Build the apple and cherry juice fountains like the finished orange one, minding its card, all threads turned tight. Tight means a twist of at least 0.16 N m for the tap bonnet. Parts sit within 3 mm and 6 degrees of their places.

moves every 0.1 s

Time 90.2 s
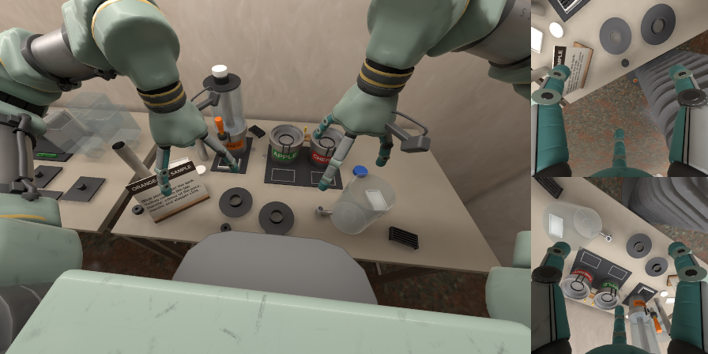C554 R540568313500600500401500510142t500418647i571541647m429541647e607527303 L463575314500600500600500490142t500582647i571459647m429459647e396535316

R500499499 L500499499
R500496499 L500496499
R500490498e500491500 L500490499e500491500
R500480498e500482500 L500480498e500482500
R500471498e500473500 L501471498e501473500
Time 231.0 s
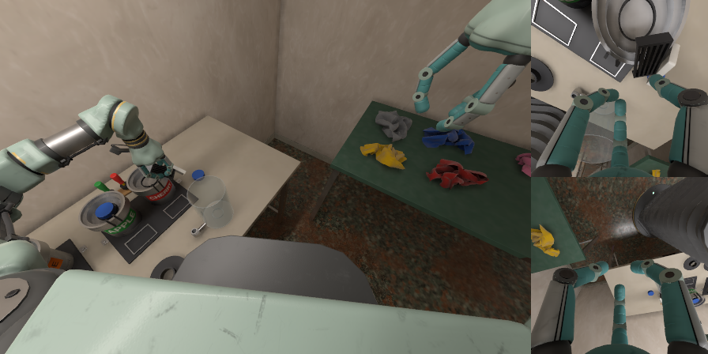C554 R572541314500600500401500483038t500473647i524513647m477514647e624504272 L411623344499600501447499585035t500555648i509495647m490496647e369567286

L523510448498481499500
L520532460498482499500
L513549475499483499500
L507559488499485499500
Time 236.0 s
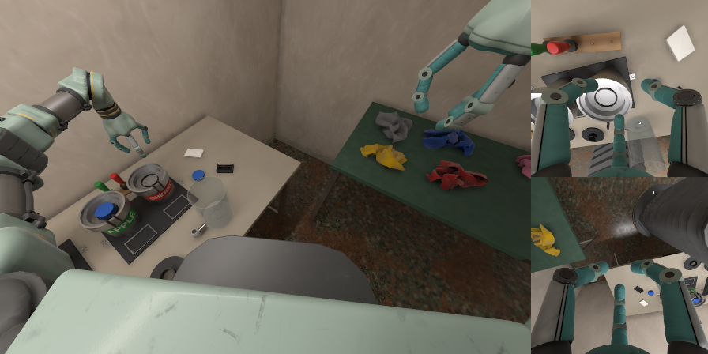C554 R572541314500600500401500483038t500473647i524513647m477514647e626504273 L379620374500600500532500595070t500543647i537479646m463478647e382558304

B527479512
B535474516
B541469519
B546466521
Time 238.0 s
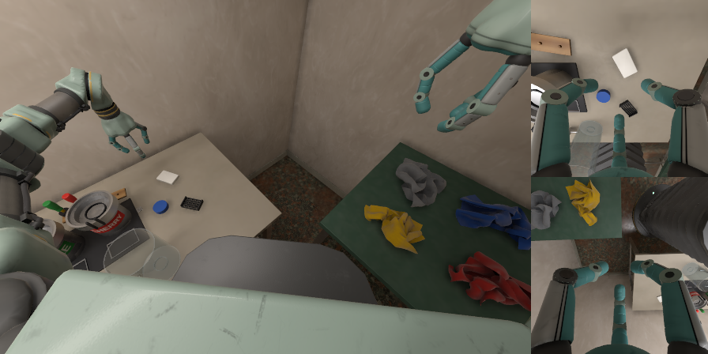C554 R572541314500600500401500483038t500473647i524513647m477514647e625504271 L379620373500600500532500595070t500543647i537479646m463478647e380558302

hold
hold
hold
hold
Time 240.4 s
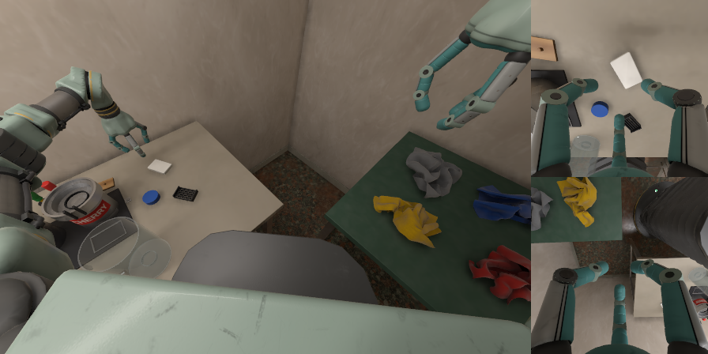C554 R572541314500600500401500484038t500473647i524513647m477514647e624504271 L378620373500600500532500595070t500543647i537479646m463478647e380558302

hold
L502509499
R501500498 L502519499
L502530499
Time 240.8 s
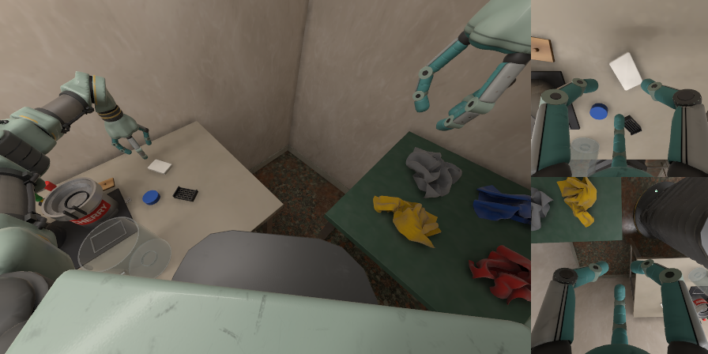C554 R572541314500600500401500483038t500473647i524513647m477514647e624504271 L379624374500600500532500595070t500543647i537479646m463478647e380559303

L502534499
L502532499
L502527499
L501517499
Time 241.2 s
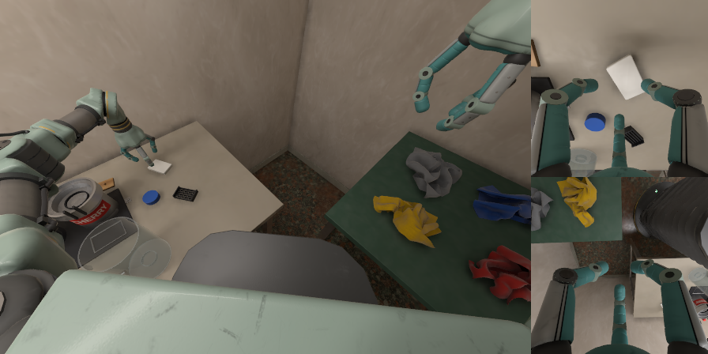C554 R572541314500600500401500483038t500473647i524513647m477514647e624504271 L379635374500600500532500595070t500543647i537479646m463478647e382565303

L501508499
hold
hold
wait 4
Le503494504
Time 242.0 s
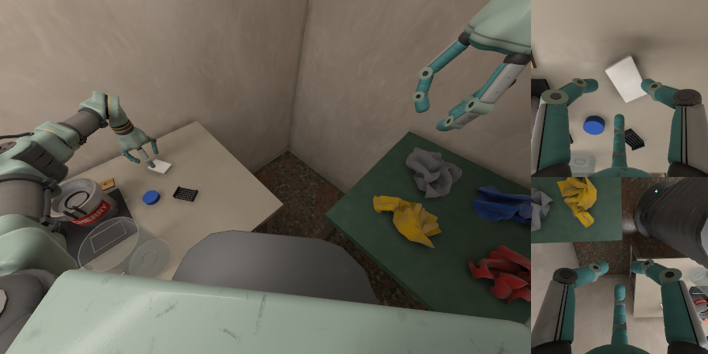C554 R572541314500600500401500484038t500473647i524513647m477514647e624504271 L379636374500600500532500595070t500543647i537479646m463478647e383566304

Le503490506
Le503485507
Le503486507
Le503486506
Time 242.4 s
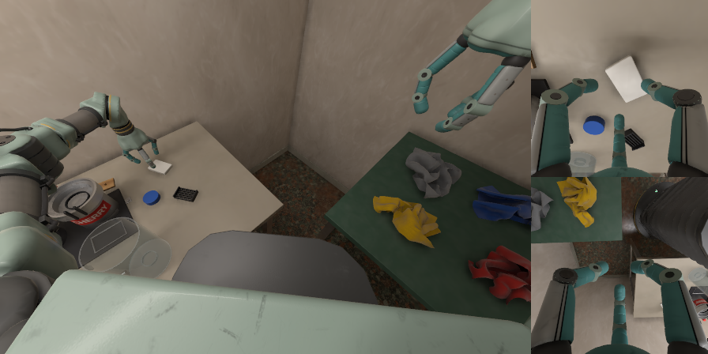C554 R572542314500600500401500483038t500473647i524513647m477514647e625504271 L379637374500600500532500595070t500543647i537479646m463478647e383562305

Le504486507
Le505486508
Le506486508
Le506488507
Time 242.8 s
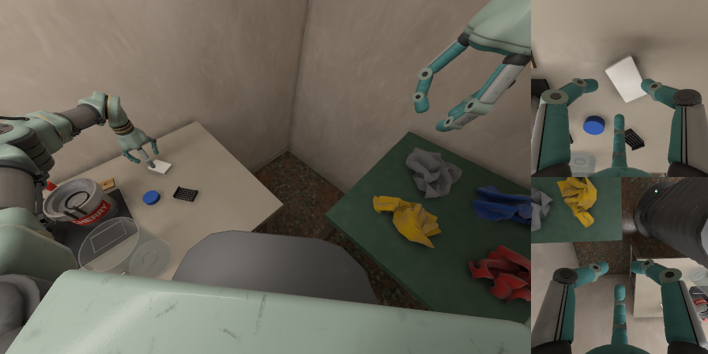C554 R572541314500600500401500484038t500473647i524513647m477514647e624504271 L379637374500600500532500595070t500543647i537479646m463478647e383557306

Le506490507
hold
hold
hold
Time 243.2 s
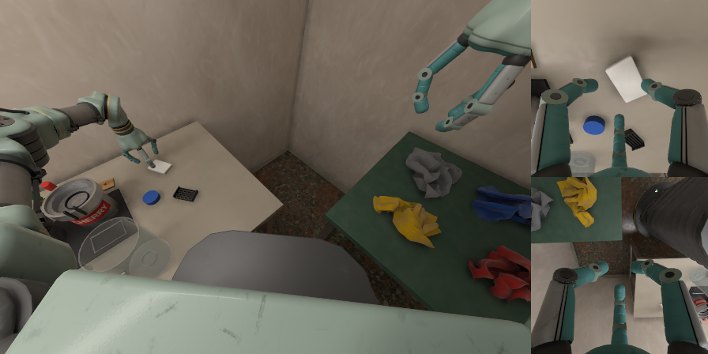C554 R572541314500600500401500483038t500473647i524513647m477514647e624504271 L379637374500600500532500595070t500543647i537479646m463478647e384554307

hold
Lt500513500
Lt500518500
hold
hold
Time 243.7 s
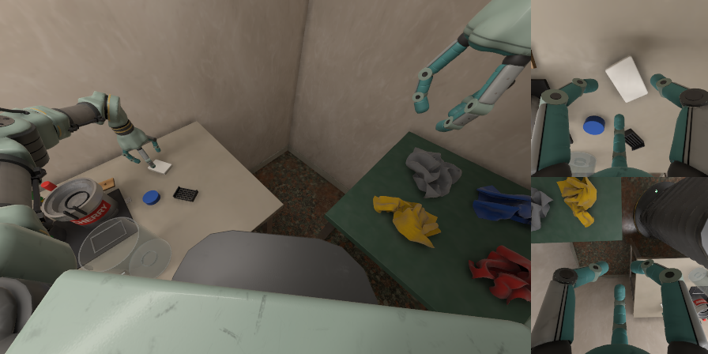C554 R572541314500600500401500484038t500473647i524513647m477514647e624504271 L379637374500600500532500595081t500559647i537479646m463478647e384554307

hold
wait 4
L504508495t500501500
L507517493500501500500
L507528492t500501500
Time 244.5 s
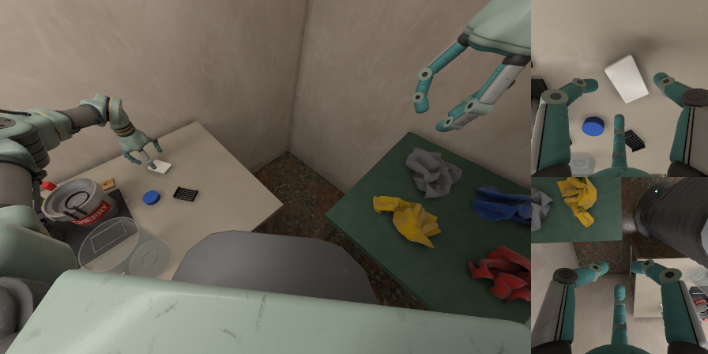C554 R572541314500600500401500483038t500473647i524513647m477514647e624504271 L380639373500600500532500595083t500562647i537479646m463478647e384555307

L505531495500501500500
L502529497500501500500
L501523499
L500514499
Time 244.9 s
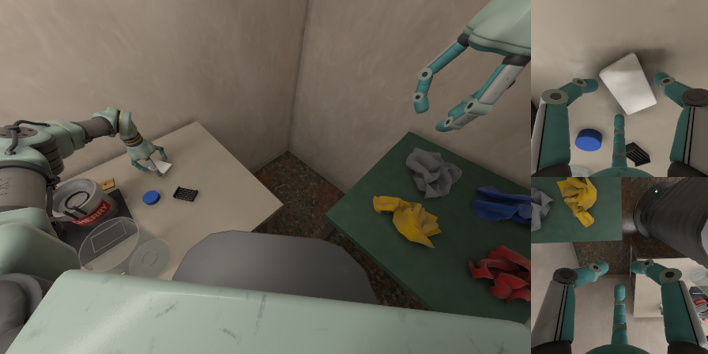C554 R572541314500600500401500483038t500473647i524513647m477514647e624504271 L381649372500600500533500594083t500562647i537479646m463478647e386561308

L501506498
hold
hold
hold
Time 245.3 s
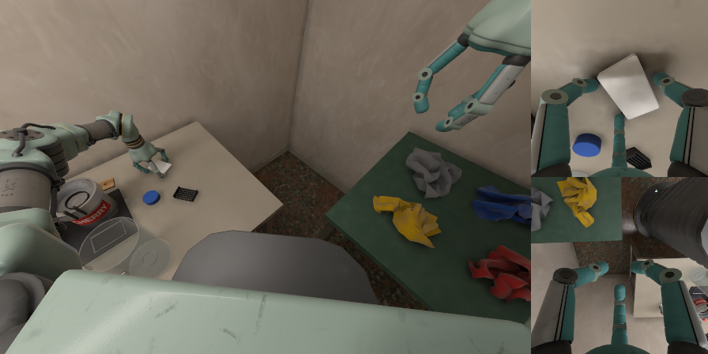C554 R572541314500600500401500483038t500473647i524513647m477514647e624504271 L381651372500600500534500594083t500562647i537479646m463479647e386562308

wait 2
Lt500488501i496502501m503502500
Lm504503501
Lt500488500
Lt500491499i495503500
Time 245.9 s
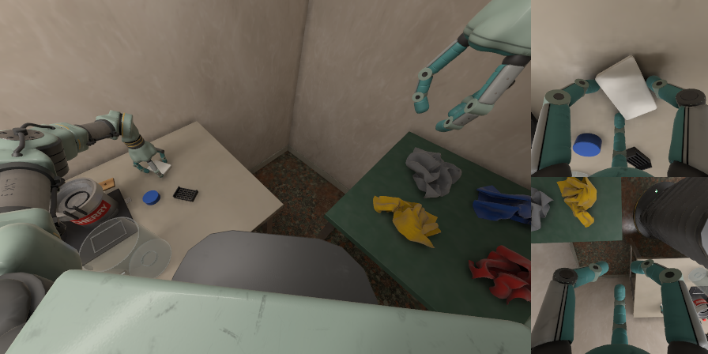C554 R572541314500600500401500484038t500473647i524513647m477514647e624504271 L381651372500600500533500594071t500551648i535480647m466480647e386562308

Lt500491499m502501500
Lt500488499
Lt500488498m501501500
Lt500487498i498503500
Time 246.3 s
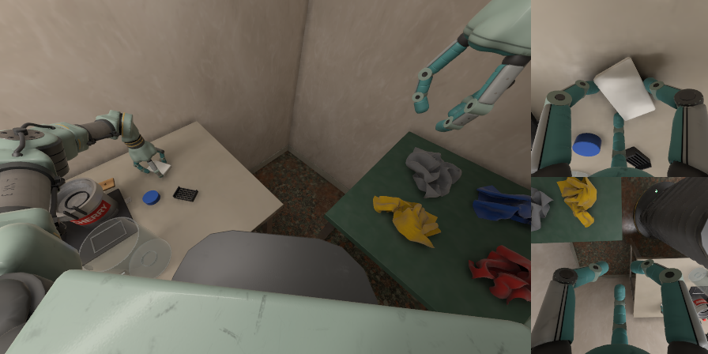C554 R572541314500600500401500484038t500473647i524513647m477514647e624504271 L381651372500600500534500594068t500546647i533478648m466478648e386562308

Lt500487498
Lt500487498i499504500m500503500
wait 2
L502491497
L505482496499499498500
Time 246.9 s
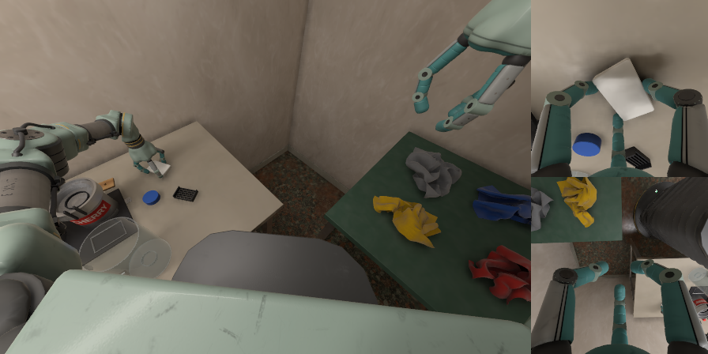C554 R572541314500600500401500483038t500473647i524513647m477514647e624504271 L381651372500600500534500594069t500544647i534477648m466477648e386562308

L513471493498496495500
L522465489495493491500
L533466484493491488500
L540470481490489485500
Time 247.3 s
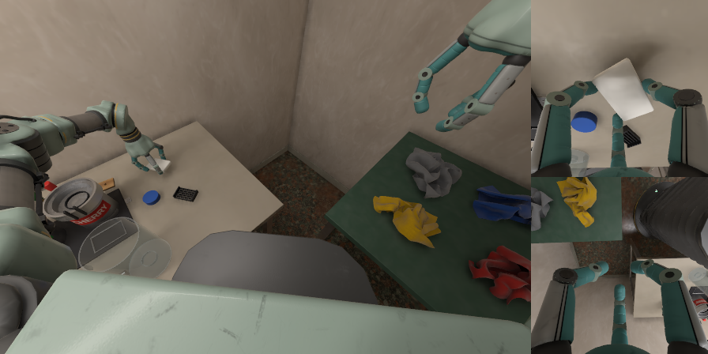C554 R572541314500600500401500483038t500473647i524513647m477514647e625504271 L388641369508600496528502596069t500544647i534476648m465476648e383556306

L544479479489489484500
L545486479488488483500e502498503
L545493479488489484500
L544495480487489484500
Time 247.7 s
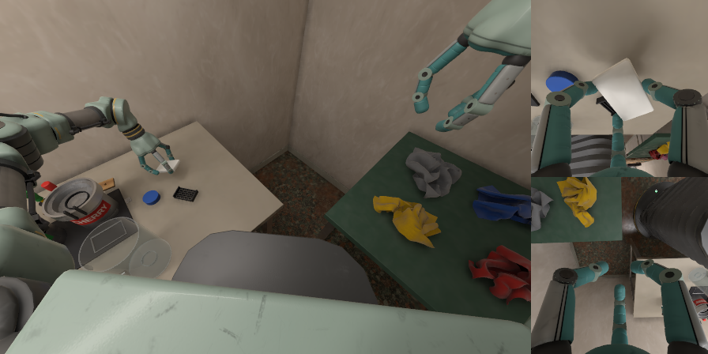C554 R572541314500600500401500484038t500473647i524513647m477514647e624504271 L403636362528595485515511598069t500544647i534476648m465476648e382554305

L544496480487489484500
L543496480486490484500
L542495481486490484500
L541494481485491484500
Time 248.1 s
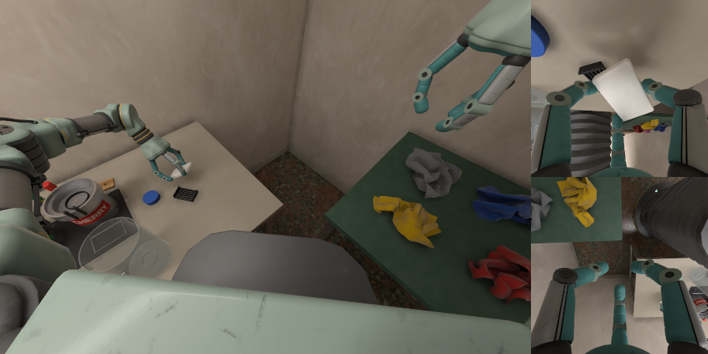C554 R572542314500600500401500483038t500473647i524513647m477514647e624504271 L416635357545586476507523597069t500544647i534476648m465476648e382558305

L540492483485491484500
L539491483485491484500
L537488484485492484500
L536486484484492484500
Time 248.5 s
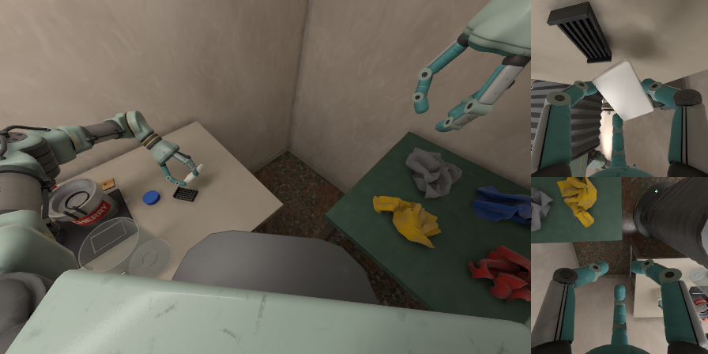C554 R572542314500600500401500483038t500473647i524513647m477514647e624504271 L432632350565569468503541591069t500544647i534476648m465476648e383562305

L534484485484493485500
L532482486483493485500
L530480487483494485500
L529479488483495484500
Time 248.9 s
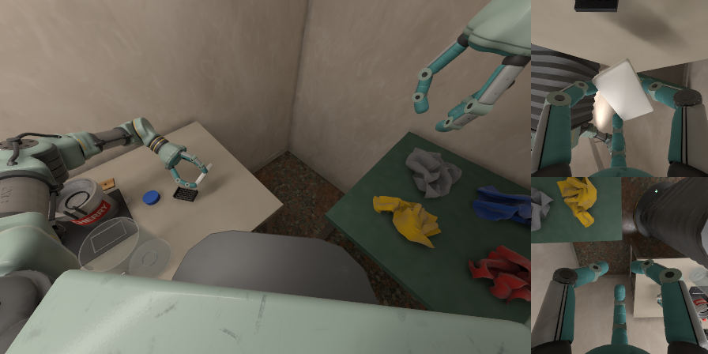C554 R572542314500600500401500483038t500473647i524513647m477514647e624504271 L443626346578549462504557582069t500544647i534476648m465476648e384566305

L527477489483495484500
L525476490483495485500
L522473491483496485500
L520473492483497485500
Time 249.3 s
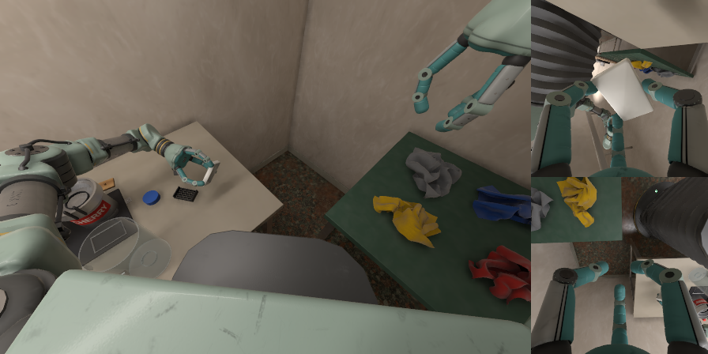C554 R572542314500600500401500484038t500473647i524513647m477514647e624504271 L452617342587526459512571569069t500544647i534476648m465476648e385570305

L518471494483497485500
L516471495482497485500
L513470496482498485500
L511470497482499484500e507509503
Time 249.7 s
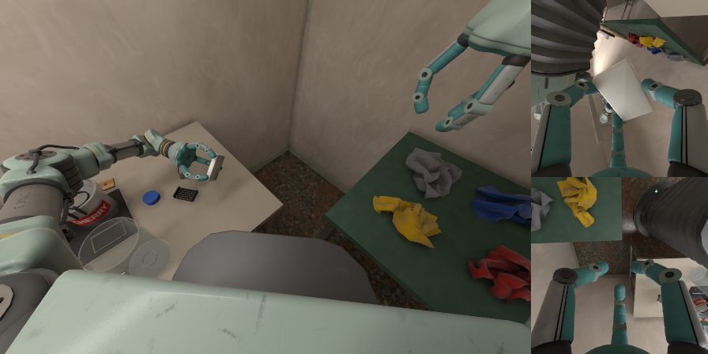C554 R572542314500600500401500483038t500473647i524513647m477514647e624504271 L458607341591501459523581554069t500544647i534476648m465476648e386574305

L509469499483499484500e506508502
L507469499483499484500e505507502
L504469501483499484500
L502469501483500484500
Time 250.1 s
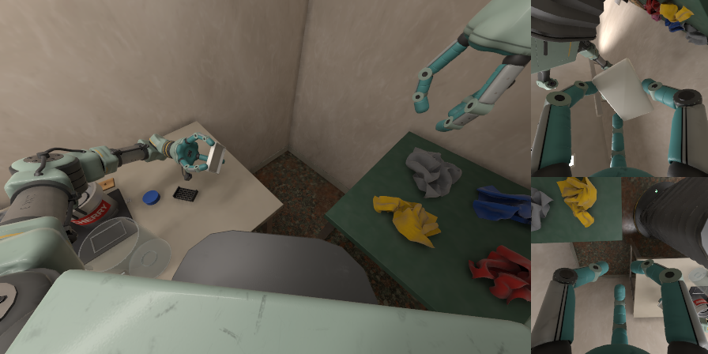C554 R572541314500600500401500484038t500473647i524513647m477514647e624504271 L460596341589476462538584537069t500544647i534476648m465476648e387576305

L499469503483501484500
L498470504483501484500
L495470505483502483500
L494471506484502483500
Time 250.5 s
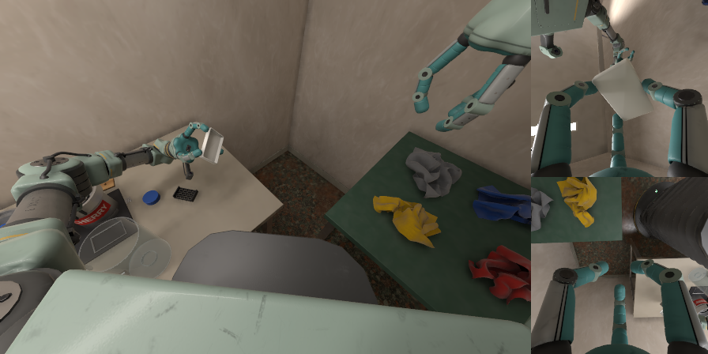C554 R572541314500600500401500483038t500473647i524513647m477514647e624504271 L460586343582453469554581520069t500544647i534476648m465476648e388578305

L492473507485502484500
L492476507486502486500
L494484504490501490500
L496491501
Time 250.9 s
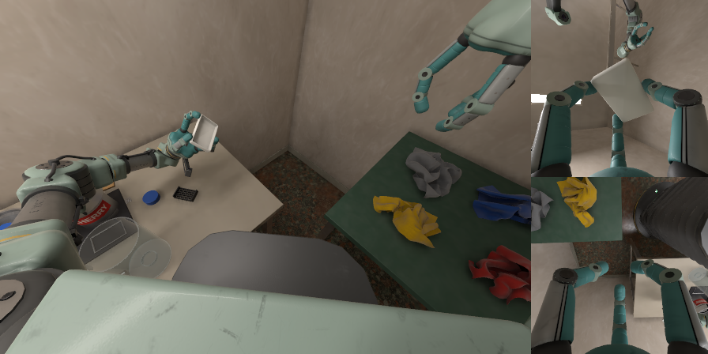C554 R572541314500600500401500483038t500473647i524513647m477514647e624504271 L457577346572435476568573505069t500544647i534476648m465476648e388580304

L499496499
hold
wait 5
L499499498
hold
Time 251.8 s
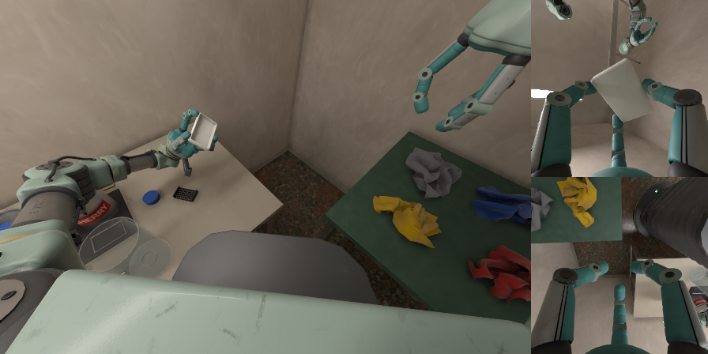C554 R572541314500600500401500483038t500473647i524513647m477514647e624504271 L456577346571433477569572504069t500544647i534476648m465476648e388580304

hold
hold
hold
R512498499502500500500t500492500i507504500m493504500
R525496500505501501500t500485500i513508500m487507500
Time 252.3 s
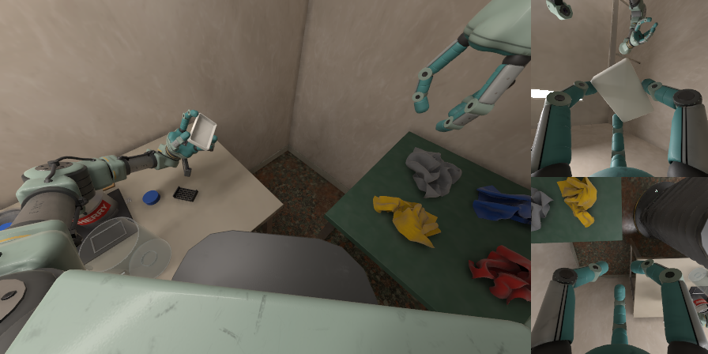C554 R573541314500600500401500483041t500471647i525514647m475515647e625504271 L456577346571433477569572505069t500544647i534476648m465476648e388581304

R542496499508501502500
R553497497511501503500e527520464
R561500495512500503500e531528458
R566505493514500504500e532537455
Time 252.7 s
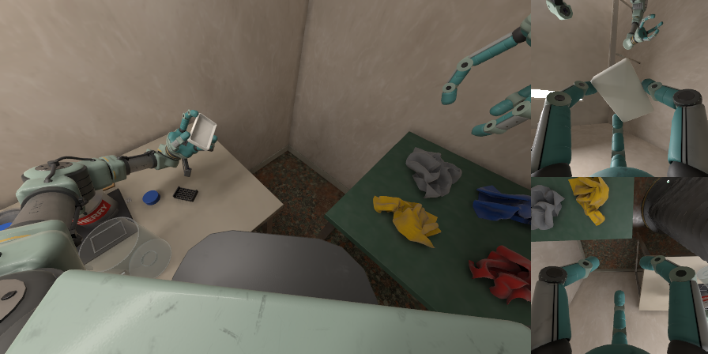C554 R589540314497599511401499484067t500458647i536521647m464521647e633510259 L456577346571433477569572505069t500544647i534476648m465476648e388580304

R566512492514498506500e531545452 L501498499
R564519492515496507500e528552452
R558528494516493508500
R550535498517490509500
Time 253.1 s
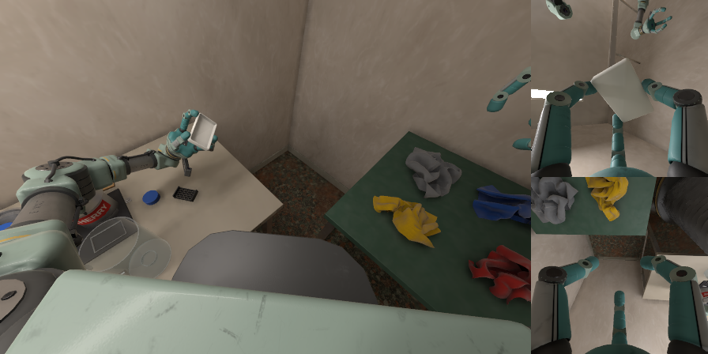C554 R610546313488595528402494480068t500458647i537521647m464521647e643527242 L456576346571433477569572505069t500544647i534476648m465476648e388580304

R536541504517488509500
R522543510517486508500
R507541516517485507500
R496538521517484506500
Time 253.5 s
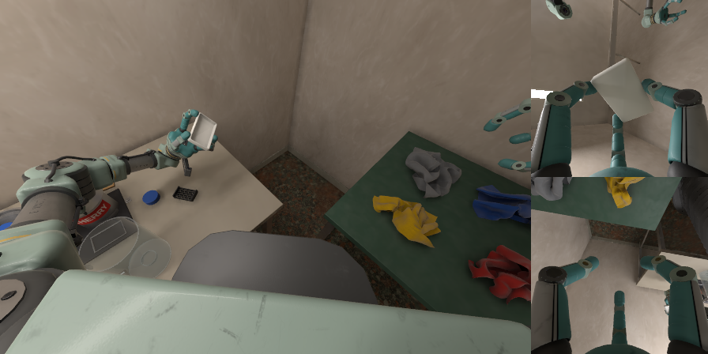C554 R620561317473586543408489463068t500458647i537521647m464521647e646543230 L456576346571433477569572505069t500544647i534476648m465476648e388580304

R486534526516483506500
R478530529516483505500
R471526532515482504500
R465521533516482503500
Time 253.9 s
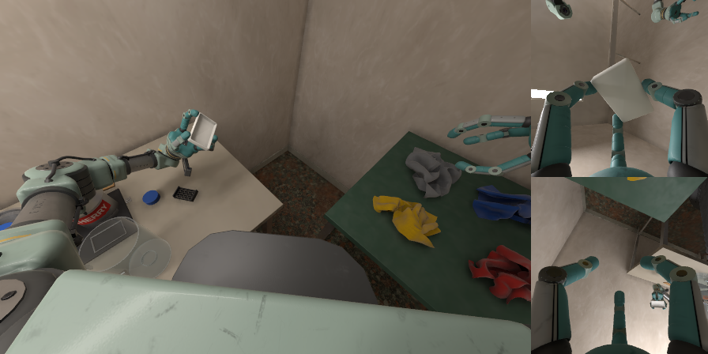C554 R613572327458575550418492443068t500458647i537521647m464521647e646547229 L456576346571433477569572505069t500544647i534476648m465476648e388580304

R459516534516482502500
R455512534516482501500e497478531
R451508533515481500500e495470538
R448503532515481499500e492466543
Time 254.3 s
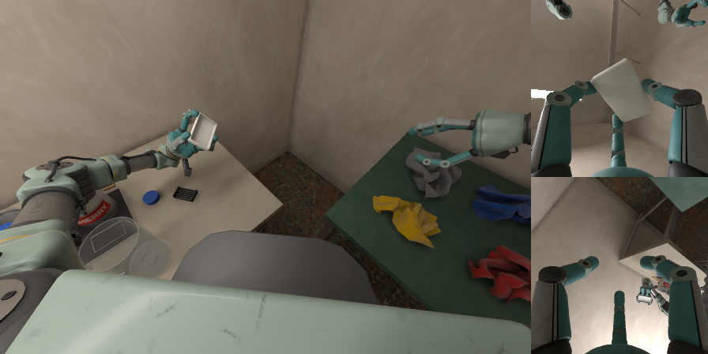C554 R599577338445565552433503426068t500458647i537521647m464521647e646541238 L456577346571433477569572505069t500544647i534476648m465476648e388581304

R446499530516482498500e490471545
R443497528516482498500e487472547
R442494525516482497500e484474548
R441493523516482497500e481477550
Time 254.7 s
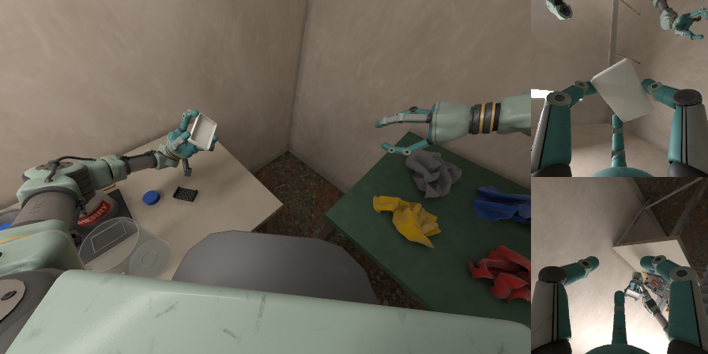C554 R580577348435557550451518415068t500458647i537521647m464521647e642531253 L456577346571433477569572505069t500544647i534476648m465476648e388581304

R440490520516482496500e480482548
R439489518515482496500e478484547
R439487514516482495500
R440487512516483495500
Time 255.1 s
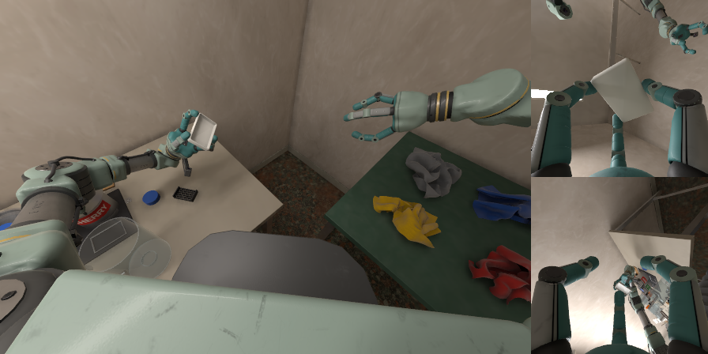C554 R560574355427552545471536411068t500458647i537521647m464521647e635525268 L456577346571433477569572505069t500544647i534476648m465476648e388580304

R440486508516483495500e475491540
R441485506516483494500
R442485503516483493500
R443486501516483493500
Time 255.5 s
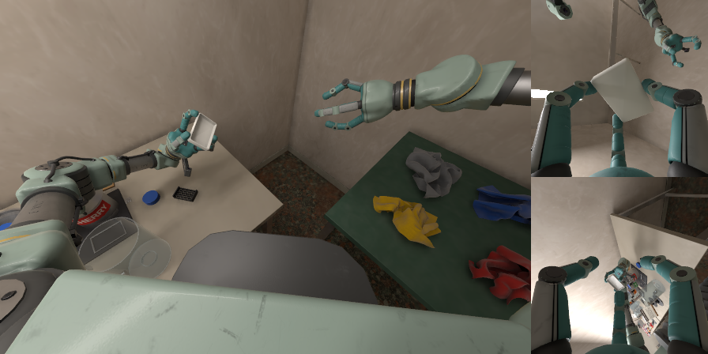C554 R539569358422549539492554416068t500458647i537521647m464521647e627521280 L456577346571433477569572505069t500544647i534476648m465476648e388580304

R443487499516484493500
R445487497516484493500
R447488494516484492500
R451489492515485492500
